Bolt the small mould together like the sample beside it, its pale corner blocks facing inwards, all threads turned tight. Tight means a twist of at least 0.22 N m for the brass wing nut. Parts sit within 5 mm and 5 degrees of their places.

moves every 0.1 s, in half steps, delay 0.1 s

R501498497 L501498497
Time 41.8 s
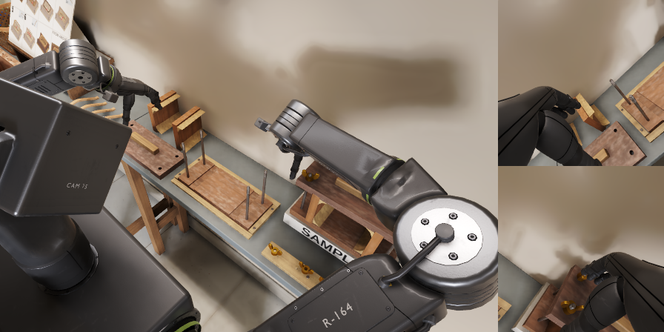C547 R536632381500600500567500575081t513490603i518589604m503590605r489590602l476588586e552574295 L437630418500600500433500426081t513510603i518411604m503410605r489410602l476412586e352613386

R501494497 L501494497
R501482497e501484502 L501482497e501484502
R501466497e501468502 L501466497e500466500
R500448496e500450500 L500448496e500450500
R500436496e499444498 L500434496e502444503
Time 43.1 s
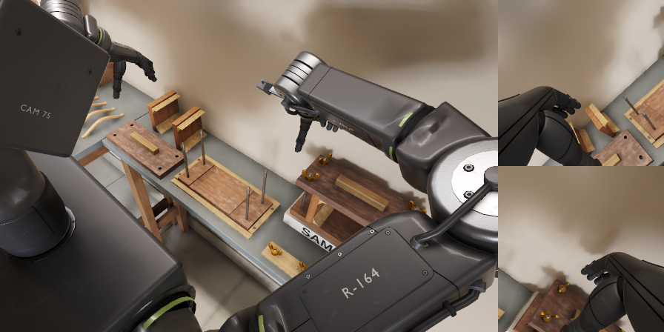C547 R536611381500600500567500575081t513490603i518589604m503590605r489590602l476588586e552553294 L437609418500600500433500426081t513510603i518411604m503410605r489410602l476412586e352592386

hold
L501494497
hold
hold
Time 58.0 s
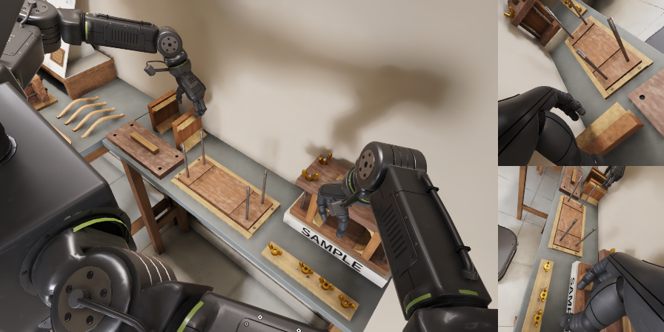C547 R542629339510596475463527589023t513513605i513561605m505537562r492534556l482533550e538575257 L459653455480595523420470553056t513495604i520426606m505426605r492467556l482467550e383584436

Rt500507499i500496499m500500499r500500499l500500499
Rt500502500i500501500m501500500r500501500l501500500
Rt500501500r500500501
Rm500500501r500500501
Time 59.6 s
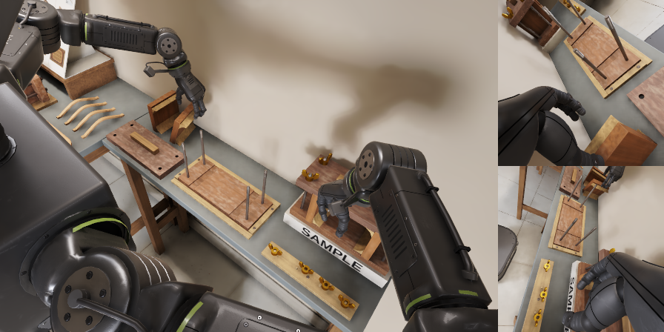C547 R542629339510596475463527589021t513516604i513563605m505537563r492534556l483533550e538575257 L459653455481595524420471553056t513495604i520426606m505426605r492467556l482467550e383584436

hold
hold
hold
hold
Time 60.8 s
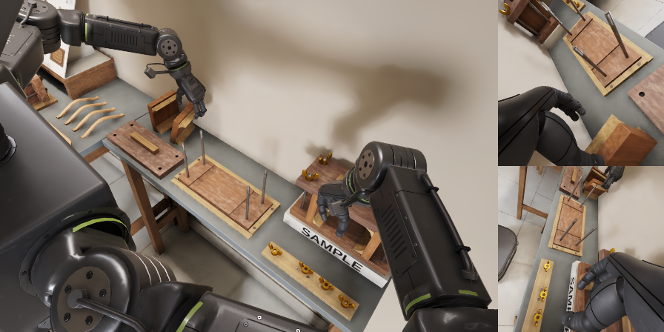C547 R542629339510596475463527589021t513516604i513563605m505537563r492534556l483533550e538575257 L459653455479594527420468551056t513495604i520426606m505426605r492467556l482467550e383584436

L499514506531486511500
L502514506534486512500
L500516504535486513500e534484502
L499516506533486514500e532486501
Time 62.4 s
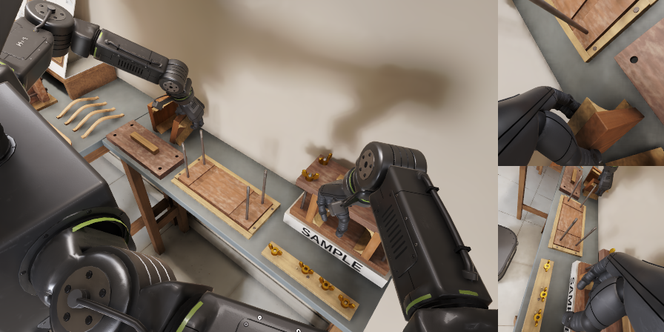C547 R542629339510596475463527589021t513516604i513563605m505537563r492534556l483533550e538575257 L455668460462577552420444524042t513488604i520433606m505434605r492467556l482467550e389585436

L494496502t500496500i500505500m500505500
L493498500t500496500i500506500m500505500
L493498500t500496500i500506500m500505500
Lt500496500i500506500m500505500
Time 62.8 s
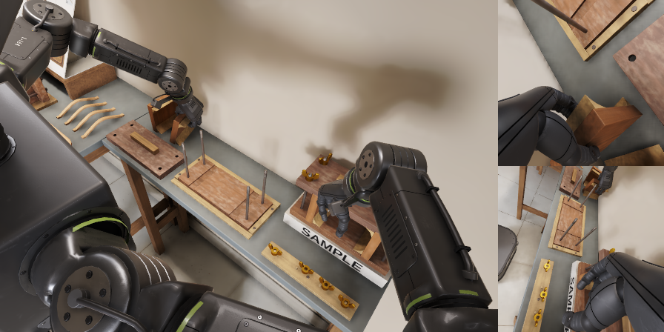C547 R542629339510596475463527589021t513516604i513563605m505537563r492534556l483533550e538575257 L454668461462577552420444524032t513484604i520439606m505441605r492467556l482467550e389585436

L496498500t500496500i500506500m500505500
Lt500496500i500506500m500505500
Lt500495500i500506500m500505500
L497498499t500495500i500506500m500505500
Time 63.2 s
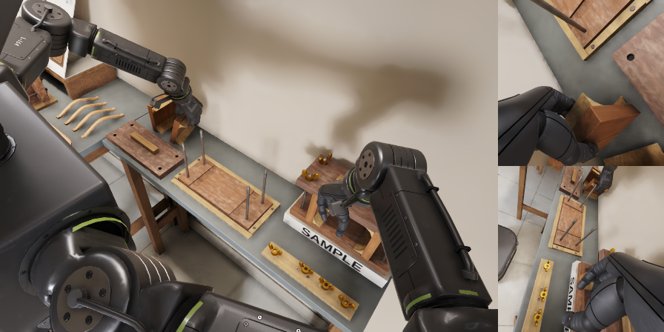C547 R542629339510596475463527589021t513516604i513563605m505537563r492534556l483533550e538575257 L454668461462577552420444524022t513481605i520446606m505446605r492467556l482467550e388585436

Lt499500500i500502500
Lt500491498i499505498m500504498r500499499l501500499
L499496498t501482494i499509496m500507496r500500498l501500498
L498490497t502475491i498511495m500510494r500500497
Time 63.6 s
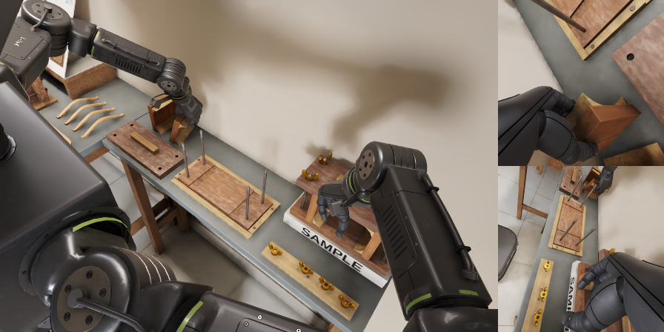C547 R542629339510596475463527589021t513516604i513563605m505537563r492534556l483533550e538575257 L453668461462577552420444524018t513480605i520449606m505449606r492466555l482467550e388585436

L501474490t502477492l501500498
Re501500502 L504454481t502479493i498512496r500500498l501500498e497474499
L510424467499502498500r500500498l500500498
L513398458498504497500m498511495r500500498l500500498
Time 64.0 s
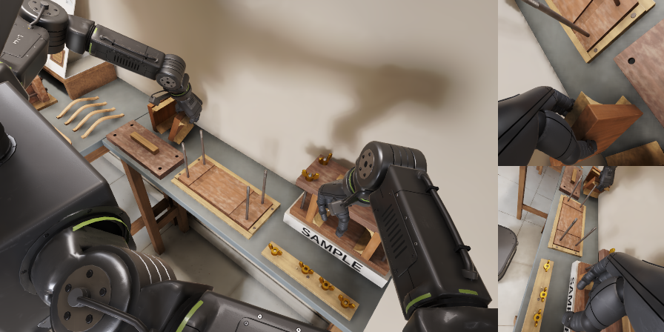C547 R542629339510596475463527589021t513516604i513563605m505537563r492534556l483533550e538575257 L454663459462577552420445524016t513477604i520449605m506449605r492467552l483467547e387584436

L514380455497508492500
L513370454495510489500r500500498l500500498
L511368455494514487500e465454489
L512370452491514487500e474454489
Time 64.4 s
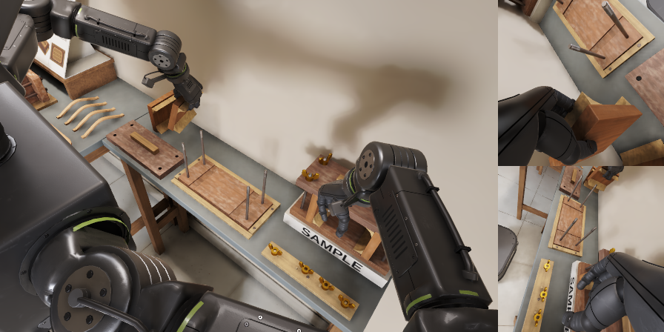C547 R542629339510596475463527589021t513516604i513563605m505537563r492534556l483533550e538575257 L457643452469579552419449529016t513477604i521449605m505449605r492467550l482467545e382576435

L520380439491516487500r500499498l500499499
L530398421490516485500
L540428400490516485500
L548458386490516485500
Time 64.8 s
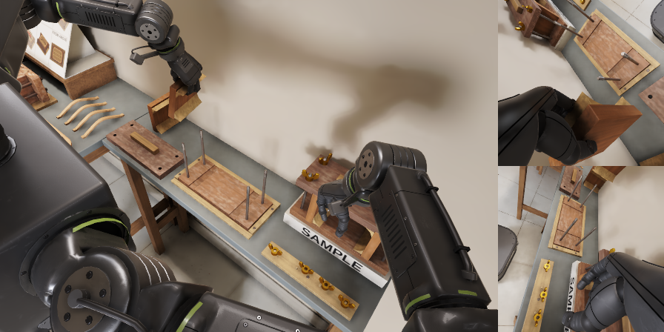C547 R542629339510596475463527589021t513516604i513563605m505537563r492534556l483533550e538575257 L460626443479584551418457537016t513477604i520449605m505449605r492466548l482466544e378569433

L552480378489516486500e544482502
L554496377489516486500e556484502
L548514383489514486500t503479493r500499499l500499499
L540536396489514486500
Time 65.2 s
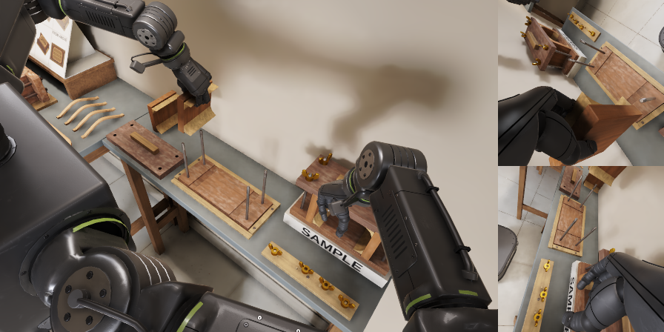C547 R542629339510596475463527589021t513516604i513563605m505537563r492534556l483533550e538575257 L471621421492588547419467548016t513477604i520449605m505449605r492466548l482466544e384566434

L520566432489510486500
L501590468490506488500
L486606497491502489500m500510495r499499500
L479612509492500491500e479560509
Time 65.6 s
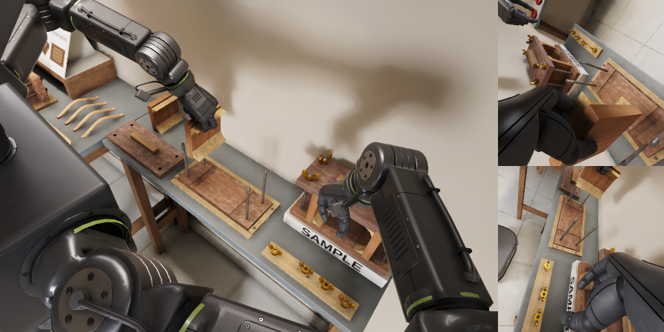C547 R543629339510596475463527589021t513516604i513563605m505537563r492534556l483533550e538575257 L475632410501591542419476554016t513477604i520449605m505449605r492465547l482465543e390570435

L479610511492500491500
L479606511495500492500
L482588509496500493500
L485566507497500495500
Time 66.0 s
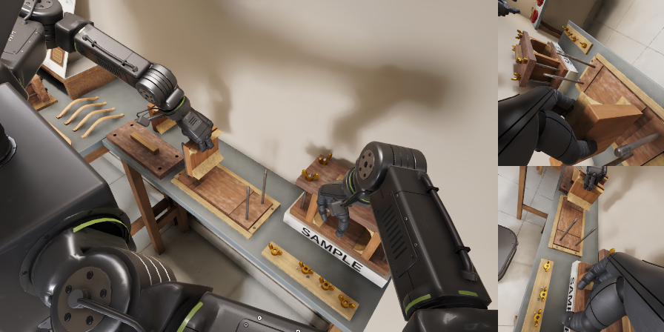C547 R542629339510596475463527589021t513516604i513563605m505537563r492534556l483533550e538575257 L472651412505592538418482555016t513477604i521449605m506449605r491464547l482465543e387581436

L491536504
hold
L497502499
hold
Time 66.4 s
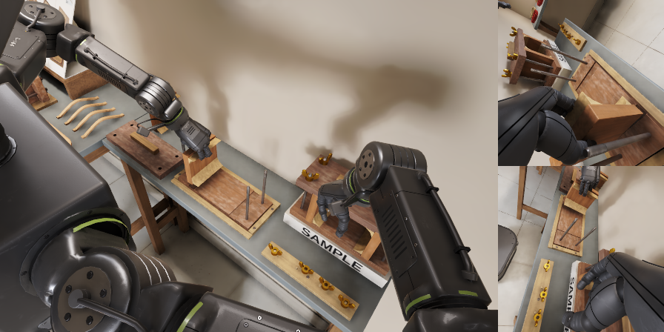C547 R542629339510596475463527589021t513516604i513563605m505537563r492534556l483533550e538575257 L470658413507593537418484555016t513477604i521449605m506449605r491464547l482465543e385586436

hold
L503504501501502497500
L506510501500504496500
L508514502500504493500
L508514502500504493500
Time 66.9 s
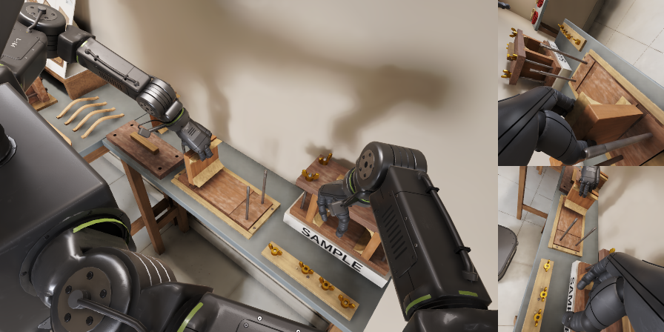C547 R542629339510596475463527589021t513516604i513563605m505537563r492534556l483533550e538575257 L471659413509593536419485556016t513477604i521449605m506449605r491464547l482465543e385586436

L506512501
L501508502
L497506502
L494502502
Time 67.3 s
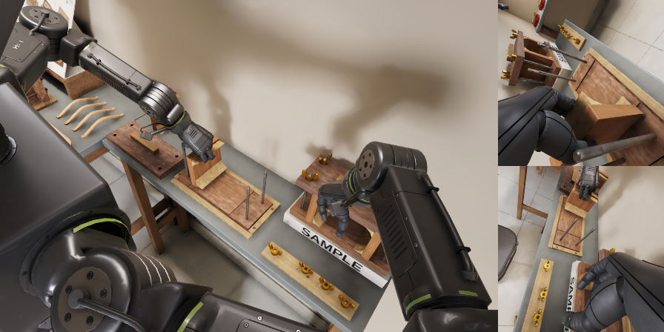C547 R542629339510596475463527589021t513516604i513563605m505537563r492534556l483533550e538575257 L472662414511592536419487557016t513477604i521449605m506449605r491464547l482465543e385588436

L494500502
L494500502501500502500
L495500496505500504500
L498502489506500506500
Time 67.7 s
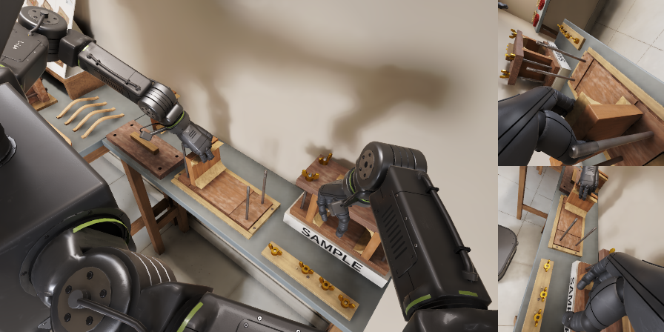C547 R542629339510596475463527589021t513516604i513563605m505537563r492534556l483533550e538575257 L472662414511592536419487557016t513477604i521449605m506449605r491464547l482465543e385588436

L500502486507500507500
L500502486507500507500
L501502487
L501502490503500505500
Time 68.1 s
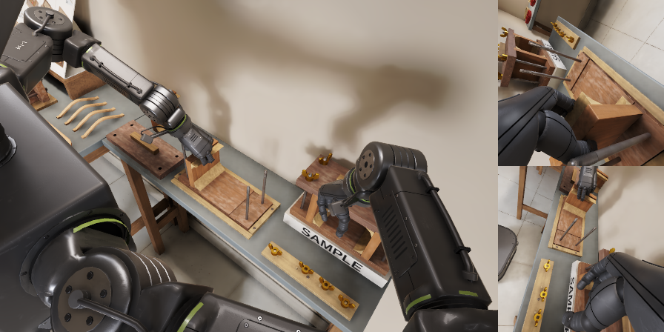C547 R542629339510596475463527589021t513516604i513563605m505537563r492534556l483533550e538575257 L472663413507591540420481557016t513477604i521449605m506449605r491464547l482465543e388589436

hold
L500500496
hold
hold
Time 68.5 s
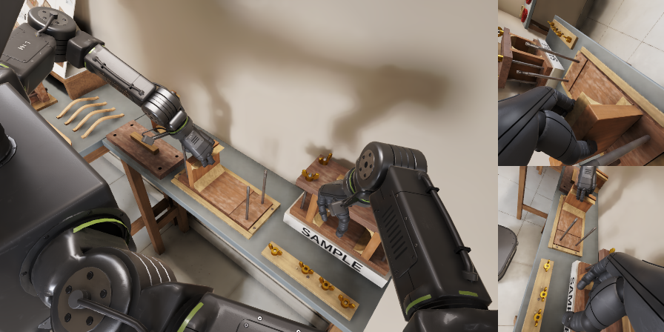C547 R542629339510596475463527589021t513516604i513563605m505537563r492534556l483533550e538575257 L472663412505591541420479557016t513477604i520449605m506449605r491464547l482465543e390589436

Lt502489497i499506498m499505498
Lt501500500i500500501m500501500
L497498499t500501500i500499500m500499500
L499498498t500501500i500498500m500498500
Lt500501500i500498500m500497500
L501498497t500502500i500497500m500497500
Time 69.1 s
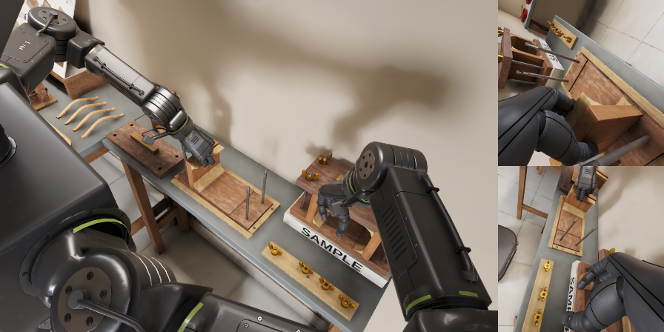C547 R542629339510596475463527589021t513516604i513563605m505537563r492534556l483533550e538575257 L472663412505591541420479557019t513480605i521448606m505448605r491464547l482465543e390589436

L503498498t500507500i500490500m500491500r500500502l500501503
L505498497t500511500i500485499m500486500r500501503
L506500498t500514500i499483499m500483500r500502506l501501505
L506496498t500509500
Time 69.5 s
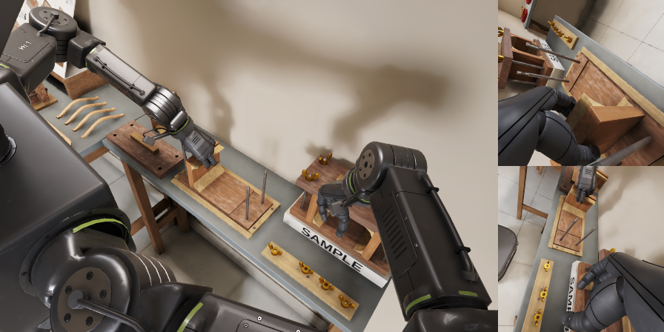C547 R542629339510596475463527589021t513516604i513563605m505537563r492534556l483533550e538575257 L473663411505591541420479557036t513486605i521438606m505438605r491465549l481466545e391589436

L506478498r500500503l500500502e512484500
L506454498r500500502l500500501e506468501
L506420498l500500501
L501394502r500500502
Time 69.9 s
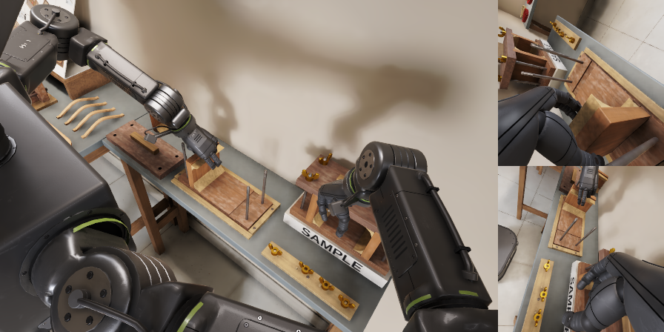C547 R542629339510596475463527589021t513516604i513563605m505537563r492534556l483533550e538575257 L474660411505591541420479557056t513495605i520427605m506427605r491466554l482467548e392587436

L489382516499500503500
L476390537498500504500l501500501
L455424567495500508500
L439460594494498509500
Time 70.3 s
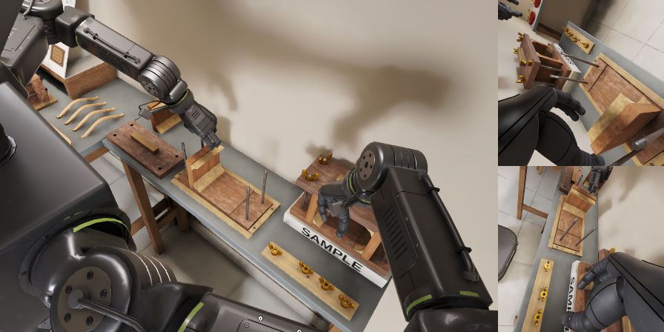C547 R542629339510596475463527589021t513516604i513563605m505537563r492534556l483533550e538575257 L474642414505591541420479557056t513495605i520426605m506426605r491466556l482467549e387577436

L431486611490498511500
L428496618490496511500e432506487
L428500618491496513500l500501500
L428502618493498512500
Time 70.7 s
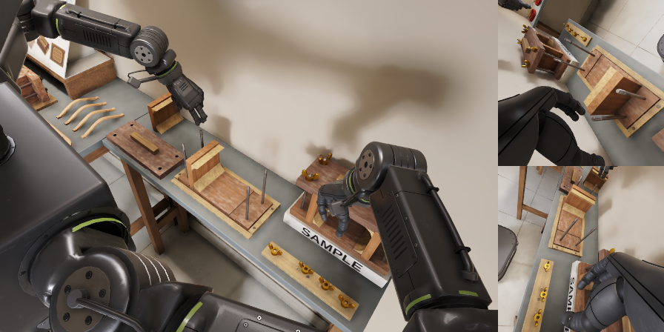C547 R542629339510596475463527589021t513516604i513563605m505537563r492534556l483533550e538575257 L463637431499593536421477557056t513495605i520426605m505426605r491466556l482467550e374576434

R499498498 L428506618493498512500
L428514618493498512500
L431526614493496514500
L433542610493498514500e519512507
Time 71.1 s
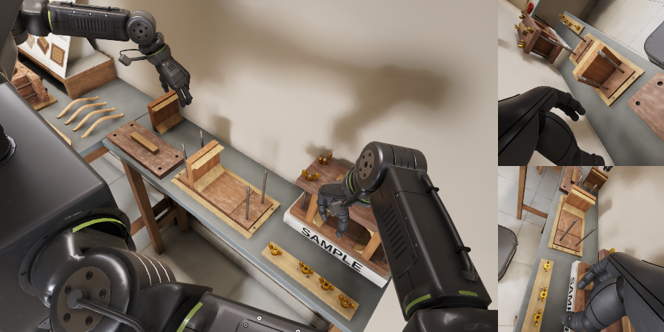C547 R542629339510596475463527589021t513516604i513563605m505537563r492534556l483533550e538575257 L451638451493595532422475557056t513495605i520426605m505426605r491466556l482468550e367579432

Re500492504 L440556603493498514500e530514509
L447564591493498512500e539518513
L460558571497498509500
L470546550498498508500
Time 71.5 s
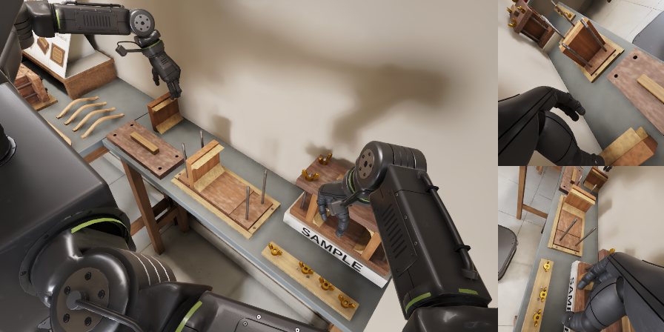C547 R542629339510596475463527589021t513516604i513563605m505537563r492534556l483533550e538574257 L440646470485595526423473557056t513495605i520426605m505426605r491466556l482468550e371581433

L483526525
hold
hold
hold
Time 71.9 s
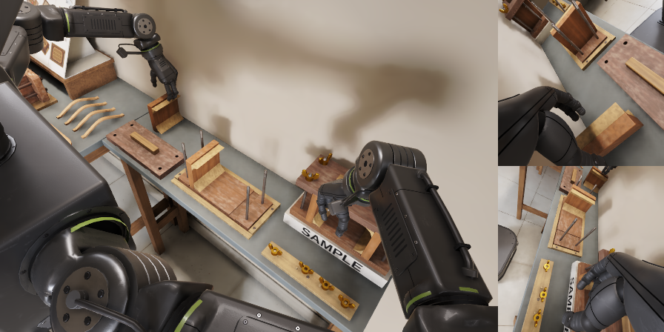C547 R542629339510596475463527589021t513516604i513563605m505537563r492534556l483533550e538574257 L436652476482595525423471557056t513495605i520426605m505426605r491466556l482468550e374584434

L500518500
L501536502
L499554503
L498560501
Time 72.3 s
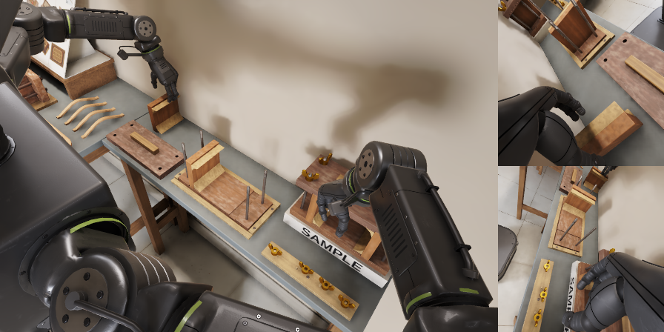C547 R542629339510596475463527589021t513516604i513563605m505537563r492534556l483533550e538574257 L436655476482595525423470557056t513495605i520426605m505426605r491466556l482468550e375585434

L499556498
L499548498501500497500t500497500i500504500m500503500
L499530498t500495500i500506500m500505500
L496514500i500506500m500505500
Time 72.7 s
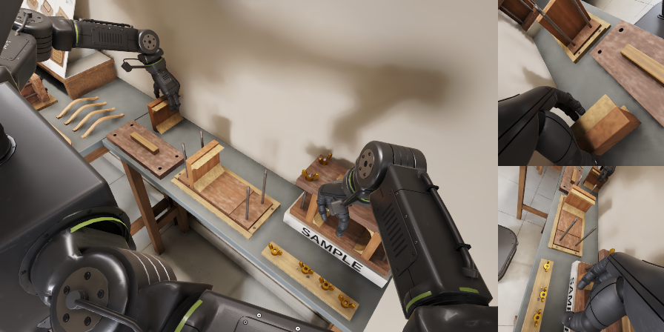C547 R542629339510596475463527589021t513516604i513563605m505537563r492534556l483533550e538574257 L436665477482595525423470557055t513495605i520427605m505427605r491466556l482468550e377589435

L494504502t500496500i500506500m500505500
L492498503t500496500i500505500m500505500
L492498503t500496500i500505500m500505500
L494498502t500496500i500504500m500505500
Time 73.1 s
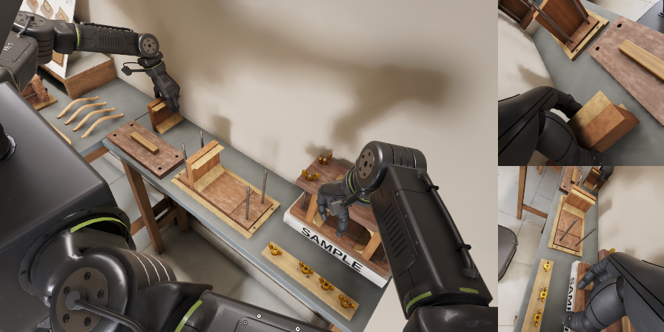C547 R542629339510596475463527589021t513516604i513563605m505537563r492534556l483533550e538574257 L436667477483595525423471557042t513489605i520435605m505434605r491466556l482468550e377590435

L494498502t500496500i500504500m500505500
L494498502t500496500i500504500m500505500
Lt500496500i500504500m500505500
L496498500t500495500i500504500m500505500
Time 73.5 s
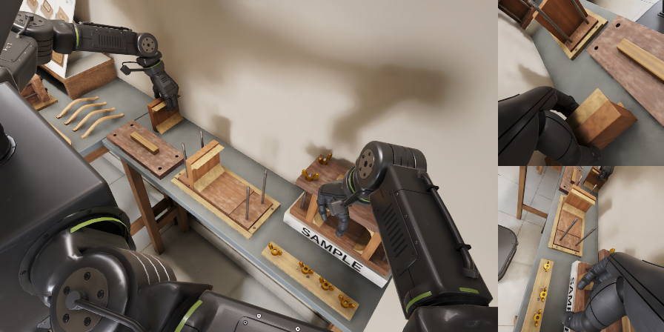C547 R542629339510596475463527589021t513516604i513563605m505537563r492534556l483533550e538574257 L435667478483595525423471557033t513485605i520440605m505439605r491466556l482468550e377590435

Lt500495500i500504500m500505500
L497498499t499495500i500504500m500505500
Lt499495500i500504500m500505500
Lt500497500i500504500m500506500
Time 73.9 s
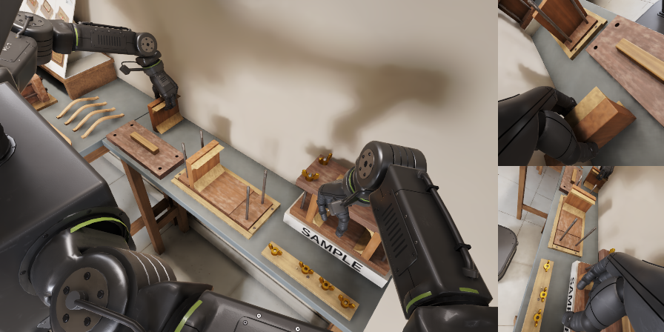C547 R542629339510596475463527589021t513516604i513563605m505537563r492534556l483533550e538574257 L434667478483595525423471557021t513479605i520445605m505446605r491466556l482468550e377590435

Lt500500499i500504500m500500499
Lt500493498i500501499m500503498
L499496498t501484496i499504499m499506497r500500498l500499499
L499490498t502477493i499508497m499510496l501500498
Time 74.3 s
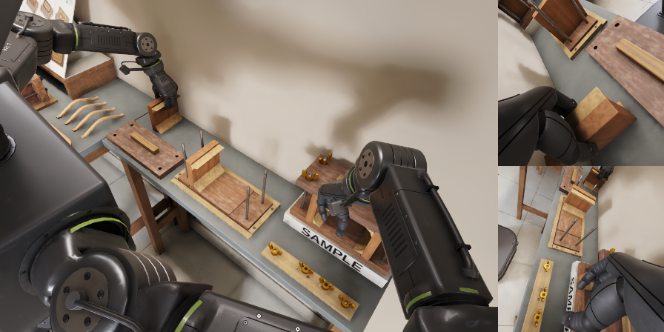C547 R542629339510596475463527589021t513516604i513563605m505537563r492534556l483533550e538574257 L434667478483595525423471557019t513479604i520448605m506448605r491466556l482468550e377590435

L499472498t502477492i498510496m499512495r500500497l501500498
L502450496500498500500l501500498e497472502
L511422484500488500500r500500498l501500498e483460499
L520404468500472500500r500500498l500500498
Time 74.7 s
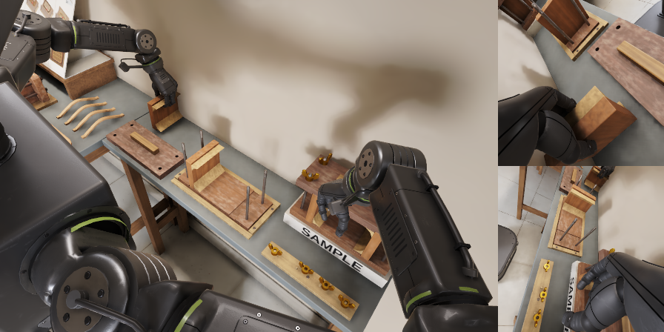C547 R542629339510596475463527589021t513516604i513563605m505537563r492534556l483533550e538574257 L434663478483595525423471557016t513477604i519448605m505448605r491466553l483467548e376589435

L532396451500450500500r500500498l500500498
L543400437500430500500
L550406427500418500500r500500498l500499498
L553410423500414500500e487452491
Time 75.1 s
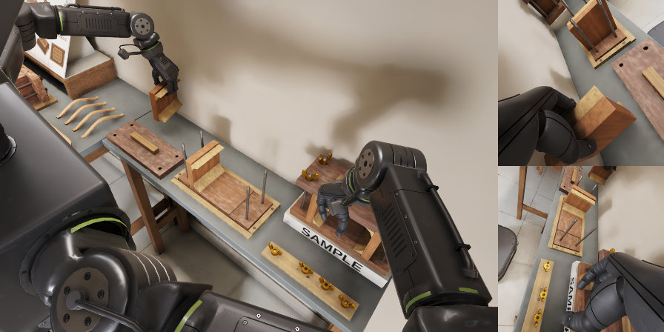C547 R542629339510596475463527589021t513516604i513563605m505537563r492534556l483533550e538574257 L439647472477595520412471536016t513477604i519448605m505448605r492466551l482467545e370581433

L554410422499412498500
L553410423499412498500t501478492r500499498l500499499
L555418419499412498500
L557430418499412498500
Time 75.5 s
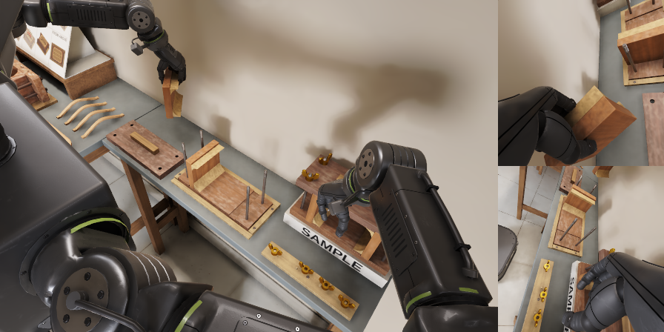C547 R542629339510596475463527589021t513516604i513563605m505537563r492534556l483533550e538574257 L447634460470595509405471495016t513477604i519448605m505448605r492466549l482466544e369573432

L561448413499410498500
L565464408499410498500e582444502
L570480402499412498500e601430494
L573490398499412498500e618418483
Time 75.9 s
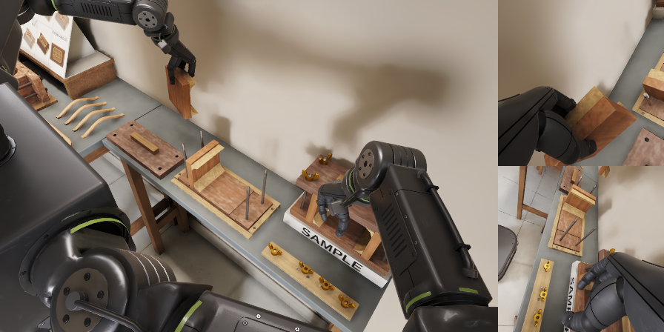C547 R542629339510596475463527589021t513516604i513563605m505537563r492534556l483533550e538574257 L458622443471595491423471443016t512477604i519448604m505448605r492466548l482465543e378565432

L571496397499412498500e632408465
L570498395500412500500e641410449
L570498398502412499500e645416433
L570498398502412499500e643428420
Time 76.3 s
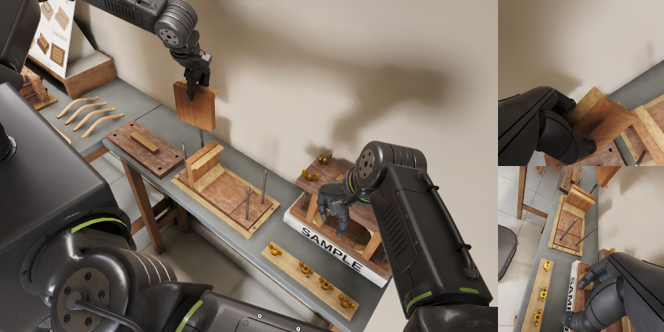C547 R542629339510596474463528589021t513516604i513563605m505537563r492534556l483533550e538574257 L471621425480595477462471412016t512477604i519448604m505448605r492466548l482465543e399550428

L570498398501412497500e636444412
L570502398501412497500e627470416
L569514403501412497500e620500425
L565536413502414499500e615526435
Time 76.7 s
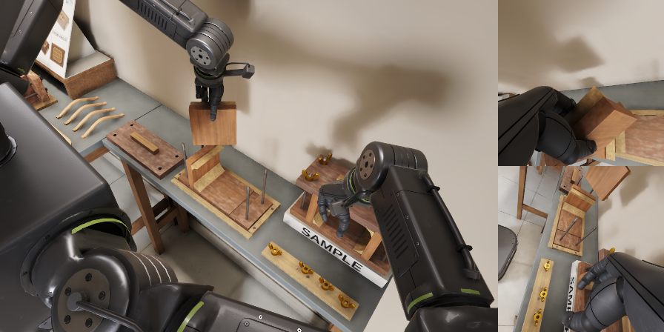C547 R543629339510596475463527589021t513516604i513563605m505537563r492534556l483533550e538574257 L484622408494595471510472405016t512477604i519448604m505448605r492466548l482465543e422539414

L559566429504416502500e612552445
L553592442507422503500e606586465
L547610455508428505500e595608474
L541614464508438505500e584610472
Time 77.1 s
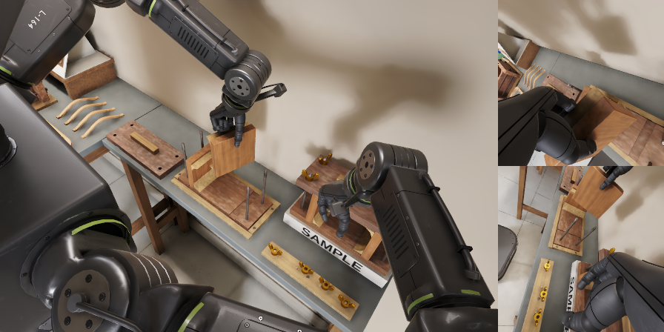C547 R543629339510596475463527589021t513516604i513563605m505537563r492534556l483533550e538574257 L496631394507596474556474421016t512476604i519448604m505448605r492466548l482465543e442547403

L532614472508458505500
L524606478508478505500
L515588483508494505500
L510564489505500504500
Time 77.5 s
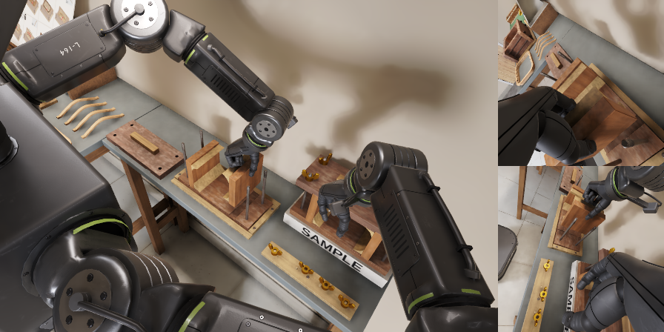C547 R543629339510596475463527589021t513516604i513563605m505537563r492534556l483533550e538574257 L503651389510598481577480439016t512477604i519448604m505448605r492466548l482465543e455564398

L503536498t500478493r500499499
L500516500
hold
hold
